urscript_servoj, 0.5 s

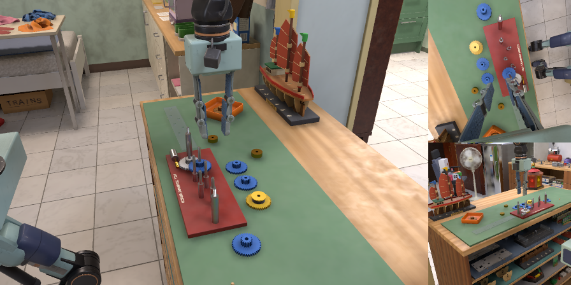R joints 46 34 55 91 -30 71 -75, 536 -67 129, 0 0 -100, -100 0 0, 34. Torso joints 287. Base. Camera 378 -682 465, 21 83 -51, 97 -26 -2
servoj([0.7963, 0.6016, 0.9614, 1.5835, -0.5160, 1.2323, -1.3160])
rq_move(191)
set_torso([0.287])
set_base([0.000, 0.000, 0.0000])

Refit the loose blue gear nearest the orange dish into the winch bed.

servoj([0.6551, 0.7667, 0.8661, 1.4464, -0.6040, 1.2097, -1.2869])
set_base([0.000, 0.000, 0.0001])
